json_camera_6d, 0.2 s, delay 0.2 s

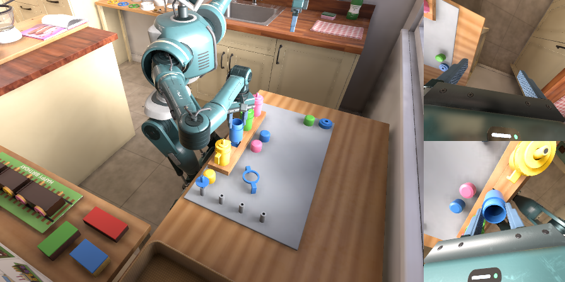R 98 -70 1033, 0 74 67, -95 22 -24, 47. L 399 -569 1286, 0 74 68, 31 -64 70, 110. Base. Camera 791, 0 -74 -68
{"right": {"position": [0.098, -0.070, 1.033], "rotation": [0.320, 0.638, -0.700, -0.947, 0.217, -0.235], "gripper": 0.047}, "left": {"position": [0.399, -0.569, 1.286], "rotation": [-0.952, -0.210, 0.222, 0.305, -0.644, 0.702], "gripper": 0.110}, "base": [0.000, 0.000, 0.000]}

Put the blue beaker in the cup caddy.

{"right": {"position": [0.095, -0.067, 1.040], "rotation": [0.328, 0.639, -0.696, -0.945, 0.221, -0.242], "gripper": 0.041}, "left": {"position": [0.400, -0.569, 1.286], "rotation": [-0.952, -0.210, 0.222, 0.305, -0.644, 0.702], "gripper": 0.110}, "base": [0.000, 0.000, 0.000]}
